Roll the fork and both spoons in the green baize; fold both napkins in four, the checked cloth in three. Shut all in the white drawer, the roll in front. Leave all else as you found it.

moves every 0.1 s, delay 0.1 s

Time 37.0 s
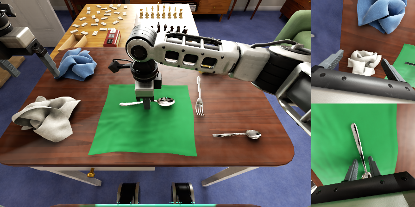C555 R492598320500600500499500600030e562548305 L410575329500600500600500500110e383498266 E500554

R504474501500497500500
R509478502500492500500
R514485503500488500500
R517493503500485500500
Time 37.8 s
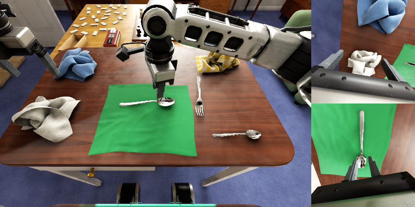C555 R502587323500600500469500595030e571543305 L410575329500600500600500500110e383498266 E500554

R520500504500482500500
R521500505500483500500
R521500505500483500500
R521500504500482499500
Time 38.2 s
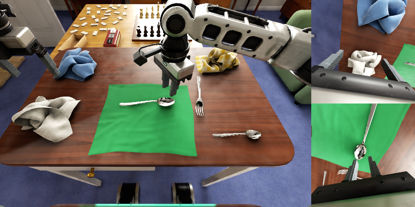C555 R511587324499600500445500583030e579542303 L410575329500600500600500500110e383498266 E500554

R520500504500482499500
R520500504500482500500
R520500504500482500500
R520501504500482500500
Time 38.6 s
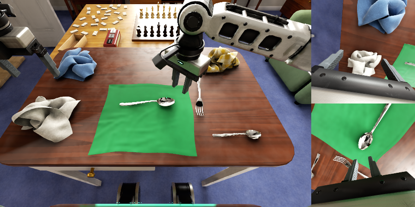C555 R521587326500600500422500563030e588541299 L410575329500600500600500500110e383498266 E500554

R520500505500482500500
R521500504500482500500
R521500504500482500500
R520501504500483500500
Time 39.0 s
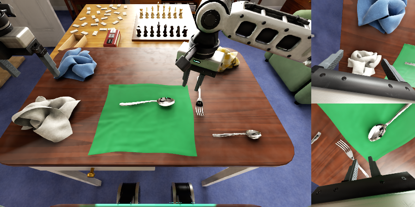C555 R530587328500600500408499540030e595540296 L410575329500600500600500500110e383498266 E500554

R519502504500483499500e511496493
R516506504500485499500e509497494
R513509503500489500500e508500494
R508511502500494500500
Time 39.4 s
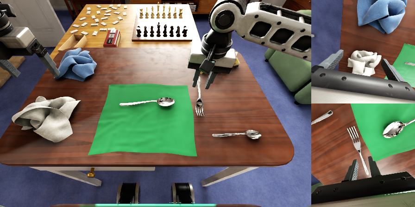C554 R537589330500600500401500517030e599540293 L410575329500600500600500500110e383498266 E500554

R504510501500497500500
R501506500
hold
hold
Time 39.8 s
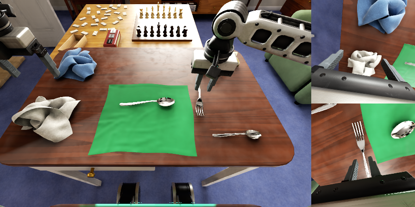C555 R539592330500600500401500513030e600541292 L410575329500600500600500500110e383498266 E500554

R500502500
R500505500
R500509500
R500512500
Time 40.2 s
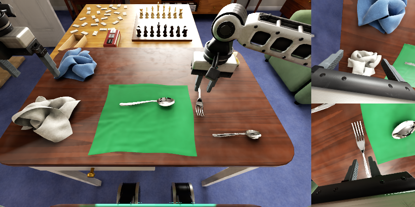C555 R539594330500600500401500513030e600541292 L410575329500600500600500500110e383498266 E500554

R499514500
R499513500
R500510500
R500506500
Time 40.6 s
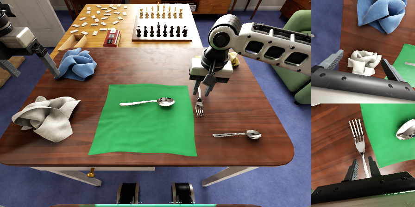C555 R539600330500600500401500513030e600544291 L410575329500600500600500500110e383498266 E500554

R500503500
hold
hold
hold
R500500500500500500470
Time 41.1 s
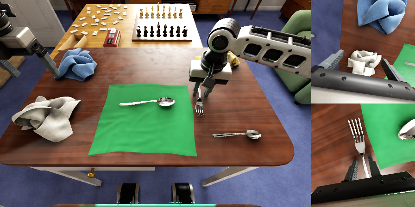C555 R539600330500600500401500513030e600544291 L410575329500600500600500500110e383498266 E500554

hold
hold
hold
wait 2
R500494500
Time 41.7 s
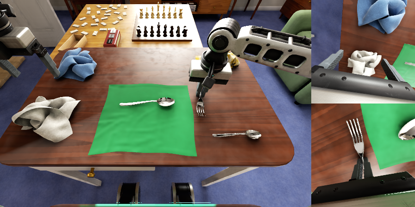C555 R539600330500600500401500513006e600544291 L410575329500600500600500500110e383498266 E500554

R499487500
R498477500
R497471499500501500500
R494471499500504500500
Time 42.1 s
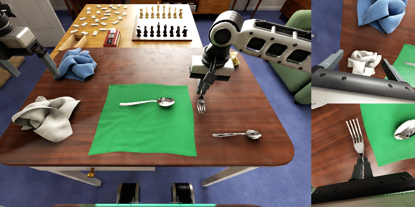C555 R538595330500600500401500513006e600542292 L410575329500600500600500500110e383498266 E500554

R491477498499508500500
R487486497499512500500
R483493497500515500500
R481498496500517500500
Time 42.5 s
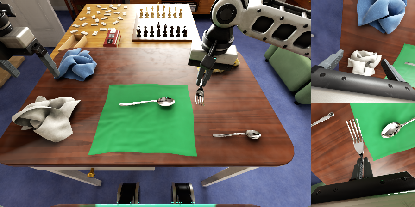C555 R535585329500600500403500524006e597539294 L410575329500600500600500500110e383498266 E500554

R480500496500517500500
R480501496500517500500
R480500496500518500500e487497508
R481500496500518500500e485499508
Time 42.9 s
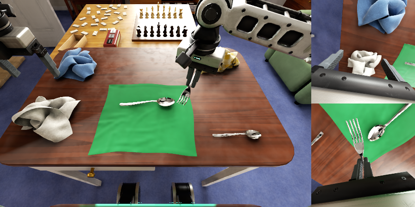C555 R525585327500600500414500551006e590539299 L410575329500600500600500500110e383498266 E500554

R481500496500517500500e486501507
R480500495500517500500
R480499496500518500500
R480499496500518500500
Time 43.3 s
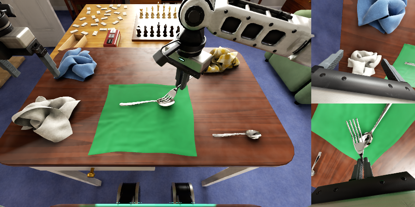C555 R518585326500600500428500569006e585539301 L410575329500600500600500500110e383498266 E500554

R481500496500518500500
R481500496500517500500
R480500496500517501500
R480500495500518501500
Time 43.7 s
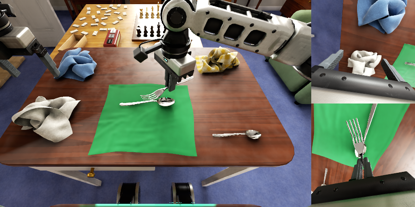C555 R509585324500600500449500586006e577540304 L410575329500600500600500500110e383498266 E500554

R480500495500518500500
R480500496500517500500
R481500496500517500500
R482502496500517500500
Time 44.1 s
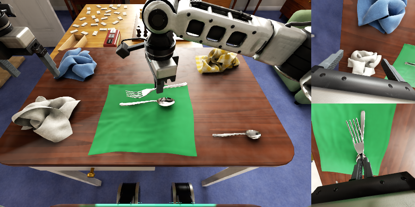C555 R500585322500600500473500596006e570541306 L410575329500600500600500500110e383498266 E500554

R483504496500515500500
R486510497500512500500
R490516498500508500500
R495519499500504501500
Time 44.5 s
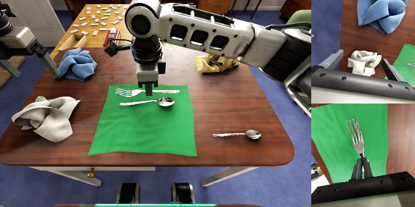C555 R493588320500600500497500600006e562544306 L410575329500600500600500500110e383498266 E500554

R498518500
R500514500
R500510500
R500506500
